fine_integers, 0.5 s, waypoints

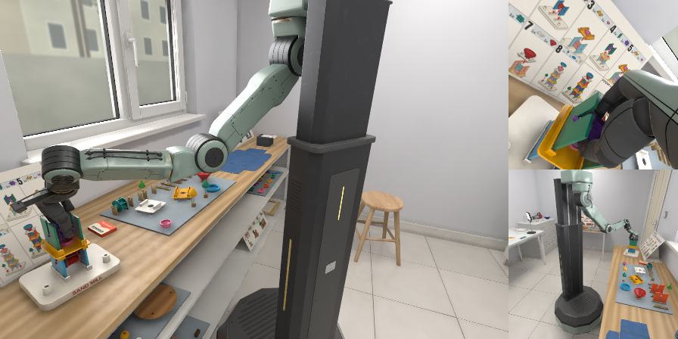R 207 679 161, 12 -13 -98, 93 36 7, 15, tips 19 31 148, 21 77 150, 8 53 78, -13 51 69. Base. Camera -619 632 595, 76 -55 -35, -57 -82 4
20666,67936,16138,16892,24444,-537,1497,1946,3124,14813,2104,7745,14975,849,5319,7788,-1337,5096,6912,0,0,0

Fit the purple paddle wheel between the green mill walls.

20665,67949,16318,16900,24452,-521,1658,1951,3018,14818,2097,7866,14988,847,5321,7805,-1339,5093,6921,25,-3,-3
